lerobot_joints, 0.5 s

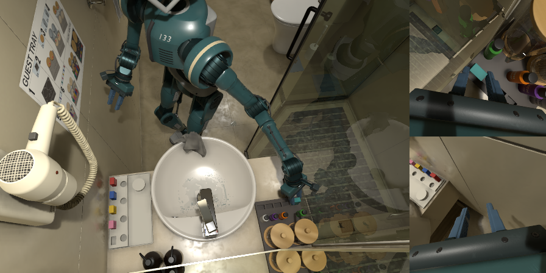R joints 13 13 -51 137 -9 -102 38, 369 -42 982, 66 14 -74, 20 -98 -1, 35. L joints -33 24 77 85 27 -69 23, 3 762 856, 1 52 -86, 100 0 2, 34. Torso joints 465. Base. Camera 458 641 1912, -29 -30 -91, -76 64 3
{"right_j1.pos": 13.2, "right_j2.pos": 12.6, "right_j3.pos": -50.7, "right_j4.pos": 136.7, "right_j5.pos": -9.5, "right_j6.pos": -102.3, "right_j7.pos": 38.4, "right_grip.pos": 32, "left_j1.pos": -33.3, "left_j2.pos": 23.7, "left_j3.pos": 77.0, "left_j4.pos": 85.4, "left_j5.pos": 27.2, "left_j6.pos": -69.1, "left_j7.pos": 22.9, "left_grip.pos": 31, "t1.pos": 465.0, "forward.pos": 0.0, "left.pos": 0.0, "turn_left.pos": 0.0}

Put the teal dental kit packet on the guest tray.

{"right_j1.pos": 13.2, "right_j2.pos": 12.6, "right_j3.pos": -50.7, "right_j4.pos": 136.7, "right_j5.pos": -9.5, "right_j6.pos": -102.3, "right_j7.pos": 38.4, "right_grip.pos": 32, "left_j1.pos": -33.3, "left_j2.pos": 23.8, "left_j3.pos": 77.0, "left_j4.pos": 85.4, "left_j5.pos": 27.2, "left_j6.pos": -69.0, "left_j7.pos": 22.9, "left_grip.pos": 44, "t1.pos": 465.0, "forward.pos": 0.1, "left.pos": -0.1, "turn_left.pos": 0.0}
